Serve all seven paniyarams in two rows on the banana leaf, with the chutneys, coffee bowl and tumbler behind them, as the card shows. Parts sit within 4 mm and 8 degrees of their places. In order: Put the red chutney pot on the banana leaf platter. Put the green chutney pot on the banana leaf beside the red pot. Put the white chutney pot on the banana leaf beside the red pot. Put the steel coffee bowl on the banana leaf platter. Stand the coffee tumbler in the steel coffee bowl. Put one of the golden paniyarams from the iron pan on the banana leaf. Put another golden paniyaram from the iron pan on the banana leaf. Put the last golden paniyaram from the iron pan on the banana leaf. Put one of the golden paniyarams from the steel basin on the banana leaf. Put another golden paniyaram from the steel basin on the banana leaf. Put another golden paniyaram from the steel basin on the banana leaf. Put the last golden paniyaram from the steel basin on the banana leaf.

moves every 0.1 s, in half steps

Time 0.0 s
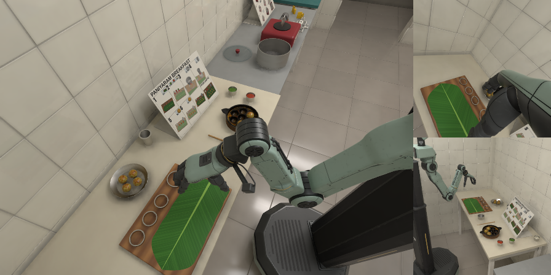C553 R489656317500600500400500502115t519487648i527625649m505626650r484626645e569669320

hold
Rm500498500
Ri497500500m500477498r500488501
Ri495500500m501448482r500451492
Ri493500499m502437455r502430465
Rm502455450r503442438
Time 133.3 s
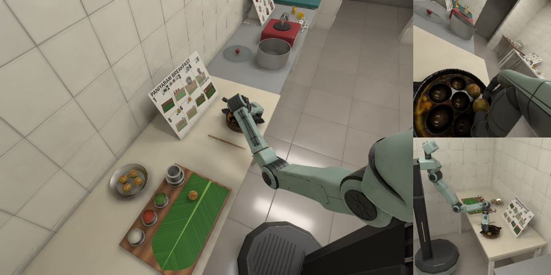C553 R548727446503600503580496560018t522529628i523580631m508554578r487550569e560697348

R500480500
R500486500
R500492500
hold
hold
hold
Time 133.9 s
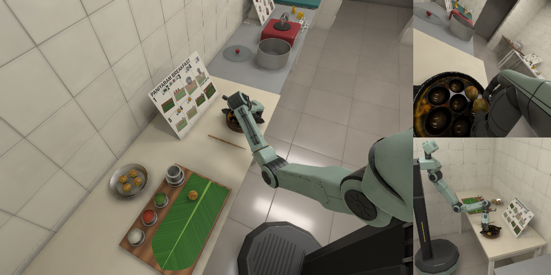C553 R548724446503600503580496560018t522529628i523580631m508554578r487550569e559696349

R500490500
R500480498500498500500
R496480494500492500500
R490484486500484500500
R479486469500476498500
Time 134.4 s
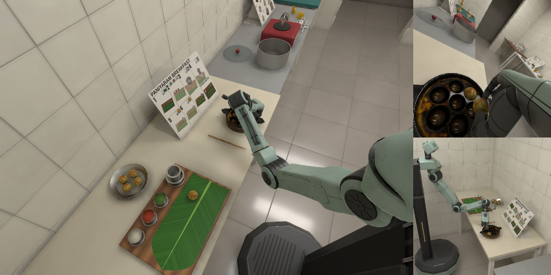C553 R547721445503600503577496563018t522529628i523580631m508554578r487550569e560697348

R468486453502472496500
R454486436504470496500
R447488424504468498500
R443490416504466498500
R443492414504468496500
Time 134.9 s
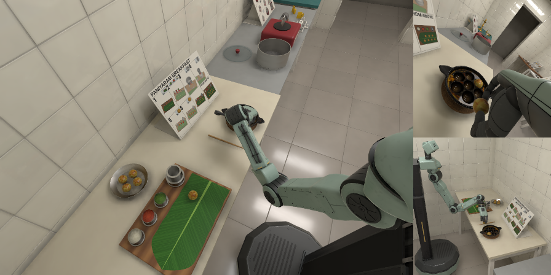C553 R535717426505600508553490584018t522529628i523580631m508554578r487550569e561706332

R441494414504470498500
R441496414504470498500
R441496414504470498500
R441496414504472498500
R441498414502472500500
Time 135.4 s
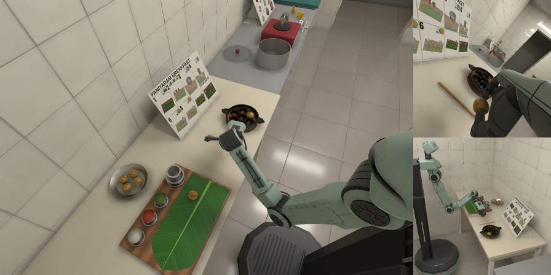C553 R519715403504599516527484595018t522529628i523580631m508554578r487550569e564712315

R441498414502472500500
R441498414504474500500
R441500414504472500500
R441502414504472500500
R441502414504472502500
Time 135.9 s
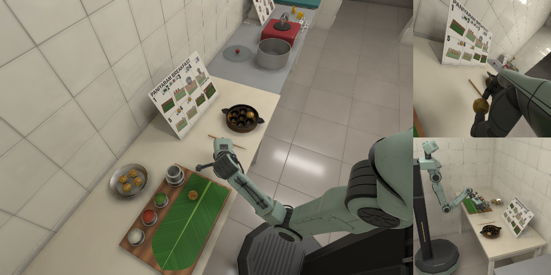C553 R502714379500598521501479598018t522529628i523580631m508554578r487550569e568715304

R441502414504472502500
R441504414504472502500
R439506414504472502500
R441508414504470502500
R441510416504470504500
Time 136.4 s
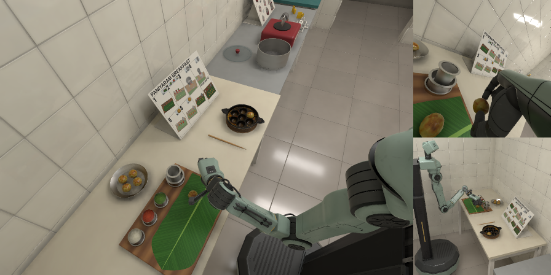C553 R486715355493596526475473593018t522529628i523580631m508554578r487550569e572716297

R441510416502470504500
R443514416502468504500
R443520418504466504500
R449526424504466504500
R454528434502466504500
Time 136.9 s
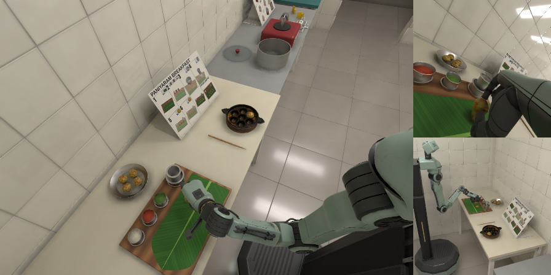C553 R471719332482595527449468580018t522529628i523580631m508554578r487550569e576716294

R468530453500472504500
R479530469500478502500
R489528484498482502500
R496520494498488502500
R500510500
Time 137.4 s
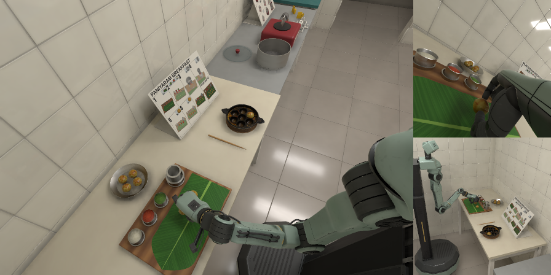C553 R465726324476594523435467568018t522529628i523580631m508554578r487550569e581717294

R498502500
hold
R500500500
R500502502
R498506504
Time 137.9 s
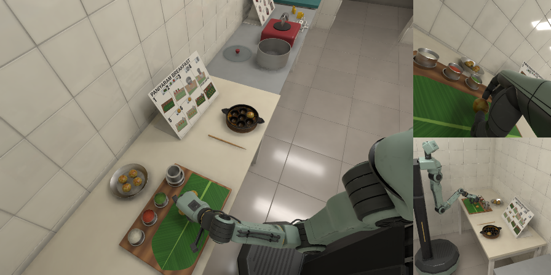C553 R465727324476594522435467568018t522529628i523580631m508554578r487550569e581717294

R494512506500498500500
R492514506
R494512506
R496508506
R498506504i500497499
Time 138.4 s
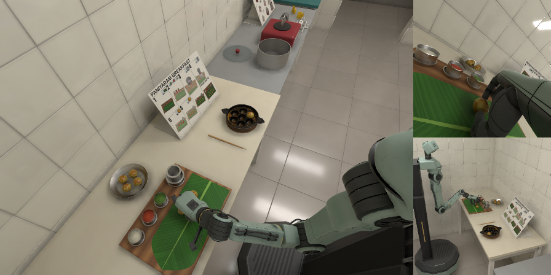C553 R463730326476594522434467568018t522529628i523580631m508554578r487550569e581717294

R498504502i500499500
R500502500t500499500i500501500
hold
Rt500498500
Rt500498500i500501500
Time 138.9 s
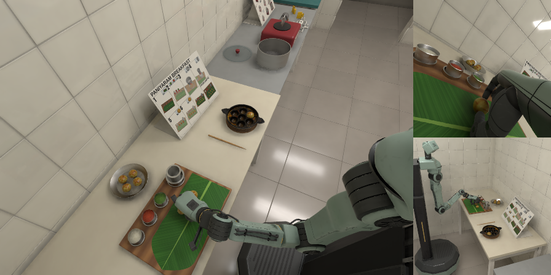C553 R463731326475594522434467568020t522528628i523581631m508554578r487550569e581717294

Ri500502500
Ri500502500
Ri500502500m500500501r500500501
R502498498t500498500i499505499m500499506r500499505
R504496496m500500507r500499507
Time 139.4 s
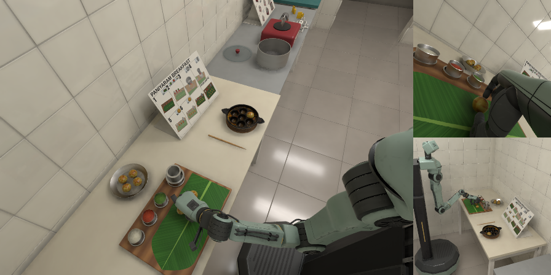C553 R464730326475594522434467568024t522526628i523586631m508553582r487549573e581717294

R504490494498500498500m500500507r500499507
R502486494494500494500m500500506r500499505
R504484492486500488500
R508484490483500483500r500500502
R510486490481500481500
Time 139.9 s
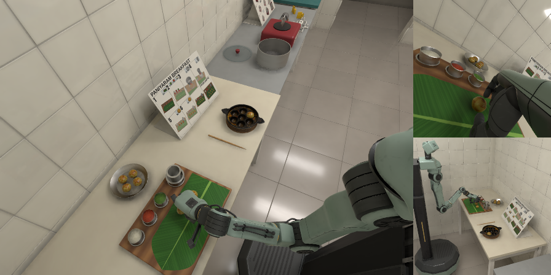C553 R466727323485598512432481570026t522525628i522588630m508553589r487548579e576716294

R510490490481500481500m500500501
R508496492481500481500
R508500494483500481500
R508500492
R508502490496500496500
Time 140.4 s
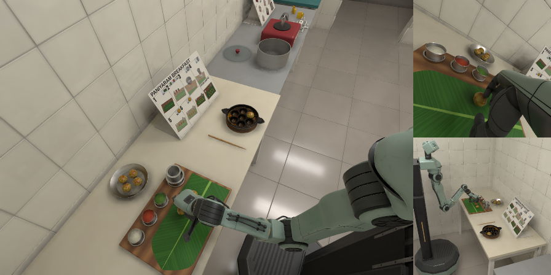C553 R468726320498600499430499572026t522525628i522588630m508553590r487549580e567715296

R510502490
R510504490
R508504492
R508502492
R506496494i500501501
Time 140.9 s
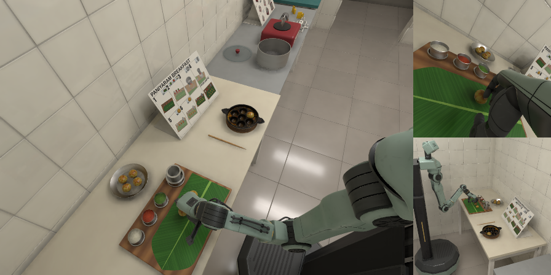C553 R472727318499600499430500572026t522525628i522588630m508553590r487549580e569715295

R502490496
R494480506
R486476514
R479478519
R481486519
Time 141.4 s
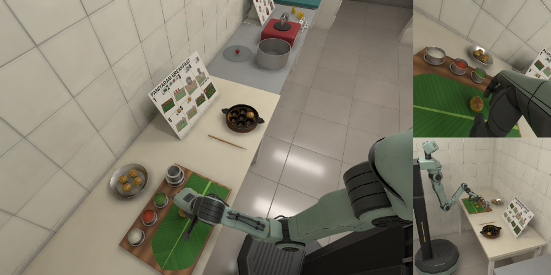C553 R469722320499600498430500572026t522525628i522588631m508553590r487549580e564714296

R488492512
hold
R500498500
hold
Rt499498501i499501500
R504498506500504500500t497495506i498505505
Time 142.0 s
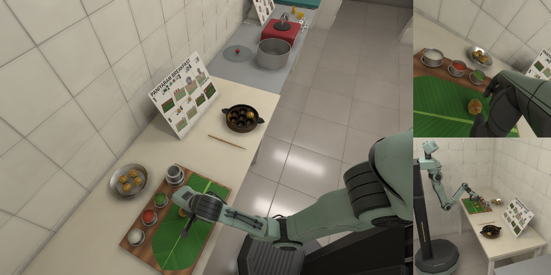C553 R467721321499600498430500572026t522525628i522588631m508553590r487549580e562714297

R510498514500508500500t495492512i498506510
R519496529502512502500t497491515i498510515
R528496547502514502500t500492513i499505513
R540494565502514500500t503496507
R547494578504514500500t503498503i500502503
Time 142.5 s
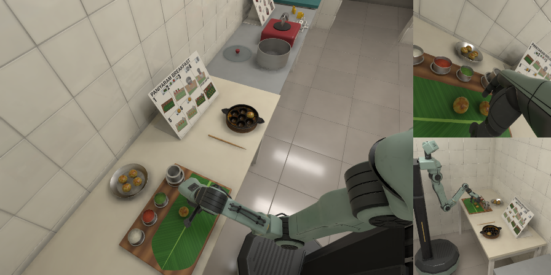C553 R474720332498600500439499579045t520512647i519599649m508553590r487549580e565714298

R553496586504516502500t502499501
R555496590504516502500
R557494594504516500500t500499500
R557494592504514500500t498499500
R557496592506514500500
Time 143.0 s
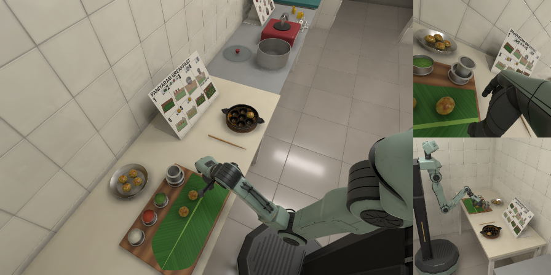C553 R489718357496600502450496587047t521511648i519602650m508553590r487549580e570715302

R557496594506514500500
R557496594506514500500
R555496594506514500500
R555496592506514500500
R557494592506514500500
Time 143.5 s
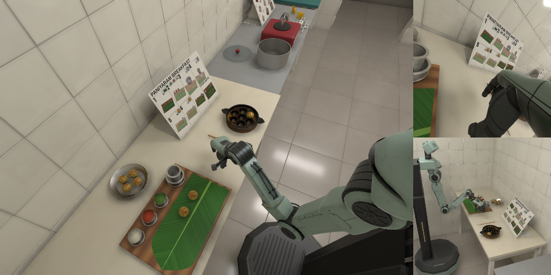C553 R504717383496600507462492592047t520511648i519602650m508553590r487549580e572715307

R557496594506514500500
R555496594506514500500
R555496594506514500500
R555496594506514500500
R555496592506514500500
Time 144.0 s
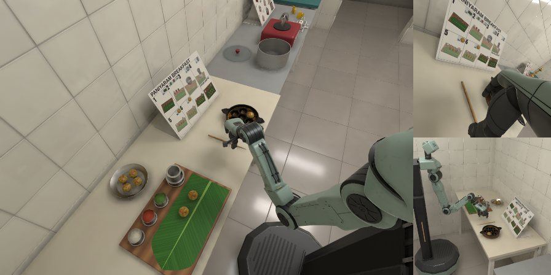C553 R520716410496599511474488596047t520511648i519602650m508553590r487549580e571713317

R555496594506514500500
R555498594504514500500
R555498594506514500500
R555498594506514498500
R555498592506516498500
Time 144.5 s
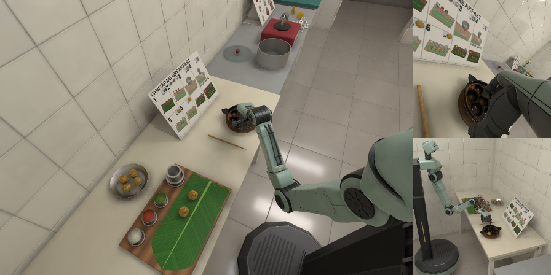C553 R535716436497599514487485598047t520511648i519602650m508553590r487549580e572709331

R553500592506516498500
R551502588506516500500
R543502576506516500500
R534504561504516498500
R523504539504514498500
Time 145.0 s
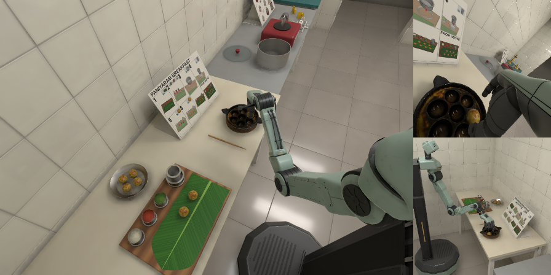C553 R548716458500598517502483598047t520511648i519602650m508553590r487549580e572703344

R509504520504510500500
R502504508502506500500
hold
hold
hold
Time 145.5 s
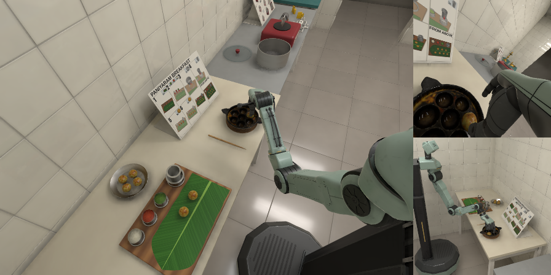C553 R550717461501598519507481598047t520511648i519602650m508553590r487549580e572702345

R500506500
R500514502
R500522502
R500528500
R500526500
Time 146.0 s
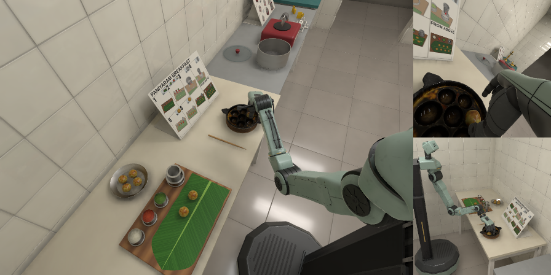C553 R550722461501598519507481598047t520511648i519602650m508553590r487549580e573703344

R500518502
R500512506
R502508508
R502502510
R500500510
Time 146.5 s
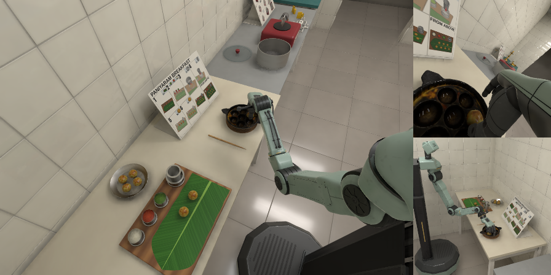C553 R550724463501598519507481598050t519508648i519602650m508553590r487549580e573703344

R500500506t500502501
R502498504t500504501
R502496504
R500496504t500506500
R500494506
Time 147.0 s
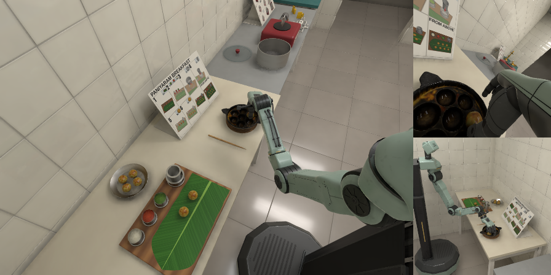C553 R550724464501598518507482598051t520507649i519602650m508553590r487549580e572702345

R500490506t499508500
R502490508
R502490510t499507500
R502490510t500508500
R502492510
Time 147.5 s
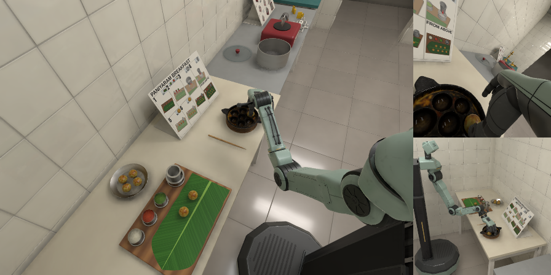C553 R550721466501598519507481598049t519509649i519602650m508553590r487549580e572701347

R502496510
R502496510t501508500
R502492508
R500490502t500508499
R500492490
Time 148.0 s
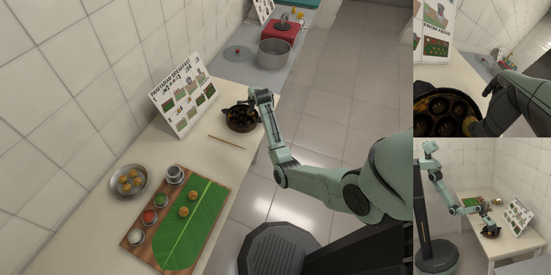C553 R550719467501598518507482598044t520513649i519602650m508553590r487549580e572699349

R499498482
R497502478t500497501
R499506478t500494501
R498506486
Rt500497500
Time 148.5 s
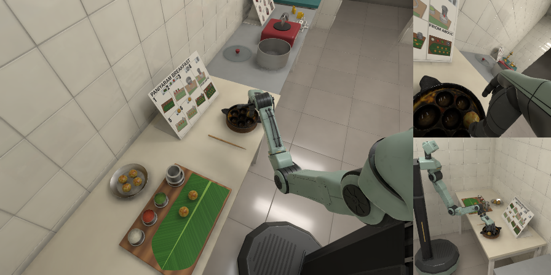C553 R550719462501598519507481598046t519512649i519602650m508553590r487549580e572702345

R500500500
hold
R500500500500498500500t500500499i500498497
R500502496492486500500t500504494i500495492
R500506492484476497500t501508486i501492487
R502508492482472499500t502510482i502492484
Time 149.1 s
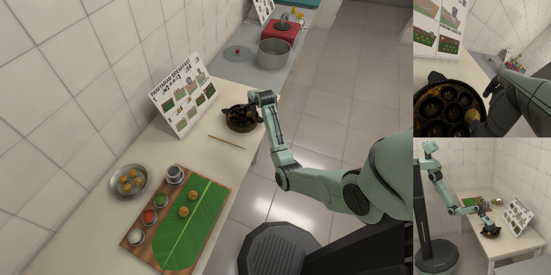C553 R550720461500599512495488599035t520519639i520593639m508553590r487549580e573701347

R502508492482472499500t501504490i501497492
R502504494488482500500t501504494i501497495
Rt501504497i500500502m500500499
Rt501507497i500497501m500500496r500500497
R500502500t500500499i500498498m499500500r500499500
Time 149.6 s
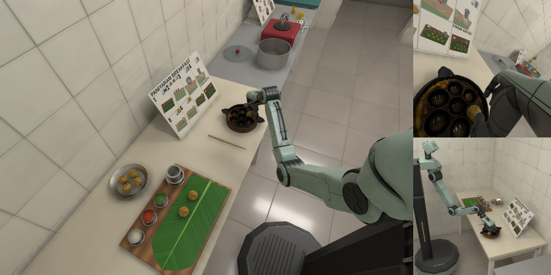C553 R550721460500600505484495599025t522527629i521589633m508553587r487549578e575699350

R500510500t499497502i500500499m500500501
R500520500t500500499i501497497m500500499r500500499
R500530500t500500499i500500499m500500501r500501501
R500534500t501502499m500500501r500501500
R502532500t501499500r500500501
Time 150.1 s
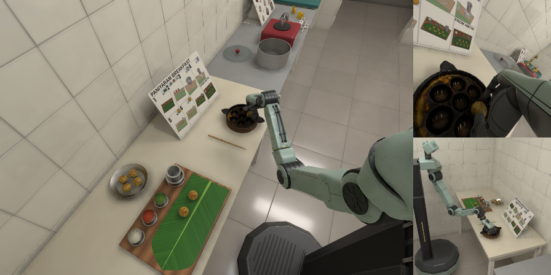C553 R550727460500600504484496599025t522526628i522588630m508553589r487549579e575700349

R502526500t500499500
R500518500t500499500
R500514498
hold
R500508500
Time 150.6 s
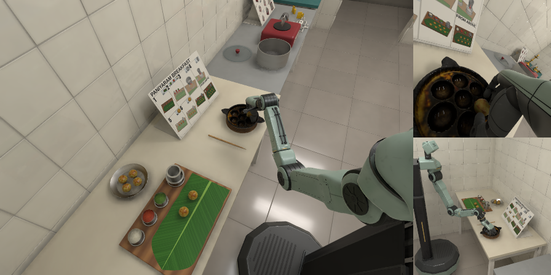C553 R550731460499600505484495599026t522525628i522588630m508553589r487548579e576701347

Rt500501501i500498500
Rt500504501i500495500
Rt500508501i501492500
Rt501511501
Ri501495500
Rt500498500i500499499
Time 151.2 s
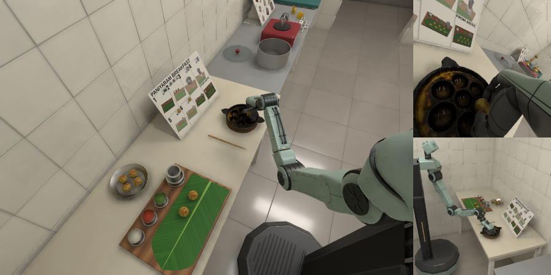C553 R550731459499600505484495599018t522530629i523582631m508553589r487548579e576701348

Rt500499499i500496498m500500498r500500498
Rm500500496r500500496
Rt501502500i501496499
Rm500500496r500500496
Rm500500496r500500497
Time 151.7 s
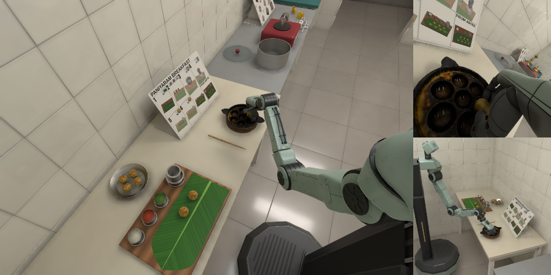C553 R550731460499600505484495599018t522529628i523581630m508553585r487549575e576701348

Rm500500496r500500497
Rm500500496r500501497
hold
R500504500m500501497r500501498
R500500500
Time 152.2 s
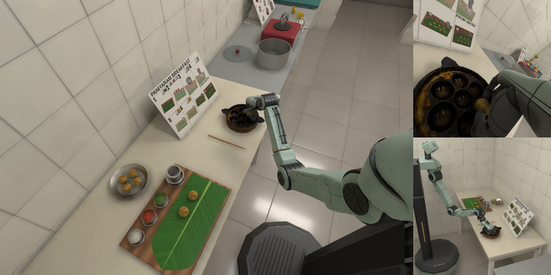C553 R550731460499600504484495599018t523530628i523581631m508553579r487550571e576701348

R500496500r500501498
R498492500
R498486500
R500482500
R500480500
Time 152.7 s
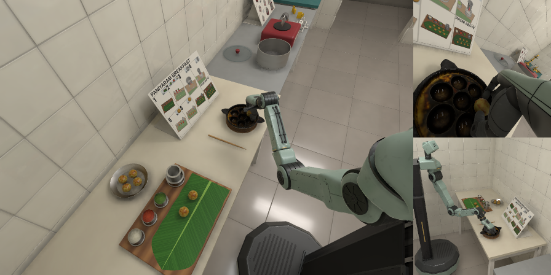C553 R550728460500600505484495599019t523530629i523581631m508554578r487551569e575701348

R500478500
R500480500
R500484500
hold
hold
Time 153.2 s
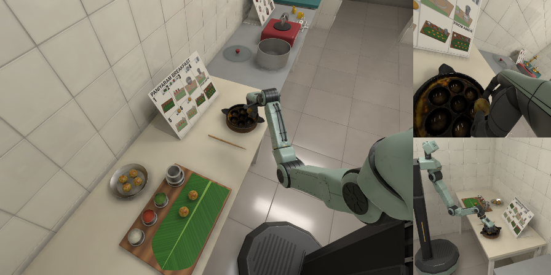C553 R550724460500600505484495599019t523530629i523581631m508554578r487551569e575700349

hold
R500488500
R498478496500498500500
R489476480500492500500
R477480461502486500500
